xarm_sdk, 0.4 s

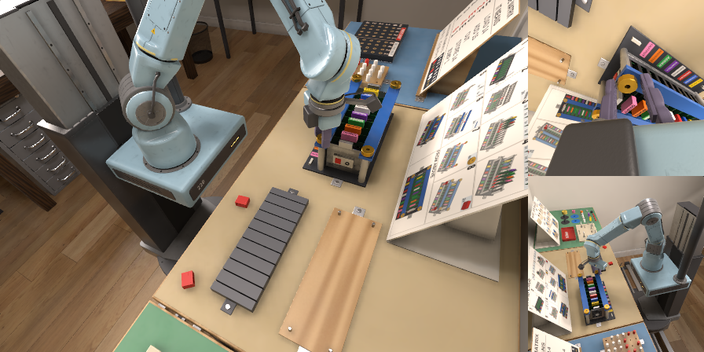R 485 75 112, 1 -2 -100, -67 75 -2, 31. Base. Camera 632 -383 567, -37 53 -76, 88 46 -11
arm.set_servo_cartesian([485.4, 75.1, 112.3, -179.0, -0.2, -138.2])
arm.set_gripper_position(368)
base.move(0.0, 0.0, 0.0)

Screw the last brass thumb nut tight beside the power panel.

arm.set_servo_cartesian([490.4, 87.4, 112.1, -179.6, -0.5, -83.5])
